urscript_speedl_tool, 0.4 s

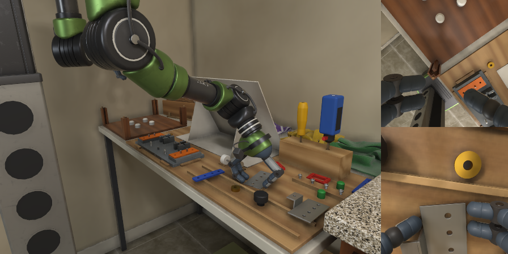R 159 355 636, 1 100 -1, -75 1 66, 47, tips 0 -33 129, 12 32 131, -12 32 131. L -274 101 1164, 0 100 0, 99 0 -12, 40, tips 0 29 129, 12 -28 131, -12 -28 131. Base. Camera 366, -1 28 96, 100 5 0

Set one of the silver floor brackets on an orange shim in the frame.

speedl(in_tool([-0.002, 0.000, -0.001, 0.00, 0.00, 0.00]), a=5) # right
rq_move(209) # right
set_thumb([0.000, 0.018, -0.001]) # right
set_index([0.000, -0.017, 0.000]) # right
set_middle([0.000, -0.019, -0.002]) # right
speedl(in_tool([0.000, 0.000, 0.000, 0.00, 0.00, 0.00]), a=5) # left
rq_move(175) # left
set_thumb([0.000, 0.000, 0.000]) # left
set_index([0.000, 0.000, 0.000]) # left
set_middle([0.000, 0.000, 0.000]) # left
set_base([0.000, 0.000, 0.000])
